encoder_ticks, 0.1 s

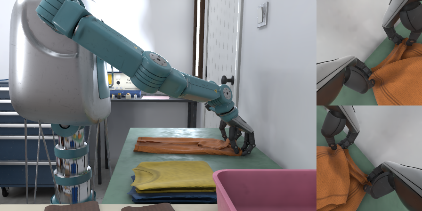R joints 60 9 -68 47 34 -49 37, 622 -103 795, -8 -2 -100, 99 13 -8, 4, tips 16 42 121, 21 60 124, 4 62 124. L joints 62 -2 -67 32 34 -45 35, 630 51 794, -8 1 -100, -99 13 8, 4, tips 16 -41 121, 21 -60 124, 4 -61 124. Torso joints 347. Base. Camera 304 -1015 1097, 3 99 -15, 100 -3 1
2728,2155,1274,2587,2440,1489,2469,4,16,42,121,21,60,124,4,62,124,2759,2022,1280,2411,2440,1532,2448,4,16,-41,121,21,-60,124,4,-61,124,347,0,0,2048

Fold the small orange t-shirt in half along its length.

2727,2157,1275,2590,2442,1487,2468,19,15,29,124,21,65,125,4,65,125,2765,2025,1258,2412,2461,1535,2452,18,15,-29,124,22,-64,125,4,-64,125,346,0,0,2048
